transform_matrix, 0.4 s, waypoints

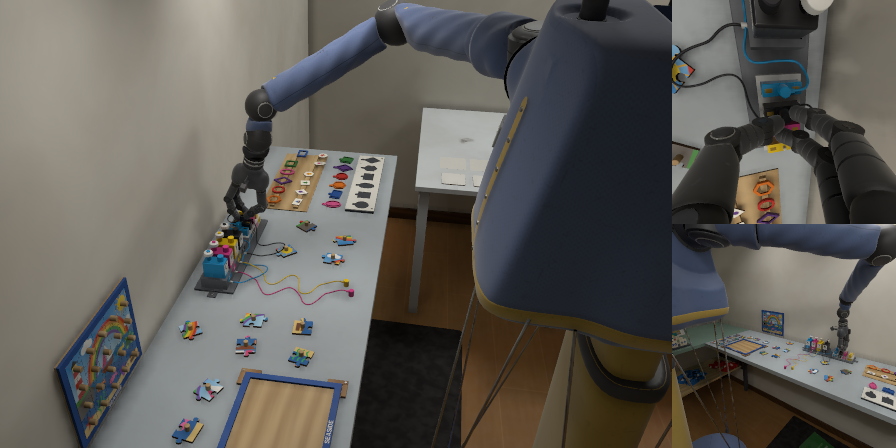R 799 -515 880, 24 -6 -97, 97 -7 24, 0, tips 0 -11 175, 15 16 178, -15 -2 173. Base. Camera 265 1012 1842, 14 -84 -53, -99 -17 1
matrix: 0.082 0.968 0.235 0.799 0.996 -0.070 -0.059 -0.515 -0.041 0.239 -0.970 0.880; gripper: 0.000; thumb: 0.000 -0.011 0.175; index: 0.015 0.016 0.178; middle: -0.015 -0.002 0.173
base: 0.000 0.000 0.000

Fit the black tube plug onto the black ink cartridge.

matrix: -0.377 0.896 0.233 0.800 0.925 0.377 0.049 -0.517 -0.044 0.234 -0.971 0.873; thumb: 0.000 0.013 0.162; index: 0.015 -0.018 0.160; middle: -0.015 -0.014 0.165
